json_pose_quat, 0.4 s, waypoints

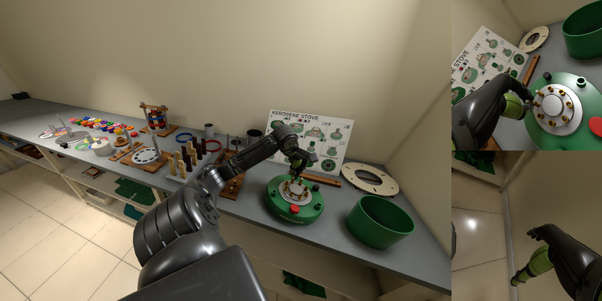R 224 -325 511, -10 -20 -97, 99 7 -12, 96, tips 15 -12 123, 21 106 124, 4 106 125, -13 107 122, -28 104 102. L 509 390 998, 0 -1 -100, -100 -8 0, 3, tips 15 -36 124, 23 -54 125, 7 -56 126, -10 -43 56, -22 -41 51. Base. Head 66 35. Camera 56 82 1438, 33 75 -57, 92 -40 0
{"right": {"position": [0.224, -0.325, 0.511], "rotation": [0.031, 0.672, 0.732, -0.109], "gripper": 0.096, "thumb": [0.015, -0.012, 0.123], "index": [0.021, 0.106, 0.124], "middle": [0.004, 0.106, 0.125], "ring": [-0.013, 0.107, 0.122], "little": [-0.028, 0.104, 0.102]}, "left": {"position": [0.509, 0.390, 0.998], "rotation": [0.003, 0.736, -0.677, 0.003], "gripper": 0.003, "thumb": [0.015, -0.036, 0.124], "index": [0.023, -0.054, 0.125], "middle": [0.007, -0.056, 0.126], "ring": [-0.010, -0.043, 0.056], "little": [-0.022, -0.041, 0.051]}, "base": [0.000, 0.000, 0.000], "head": [1.157, 0.610]}

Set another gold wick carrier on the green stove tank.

{"left": {"position": [0.511, 0.389, 0.984], "rotation": [-0.007, 0.736, -0.677, -0.010], "gripper": 0.000, "thumb": [0.015, -0.044, 0.122], "index": [0.022, -0.051, 0.124], "middle": [0.006, -0.050, 0.123], "little": [-0.021, -0.040, 0.052]}}
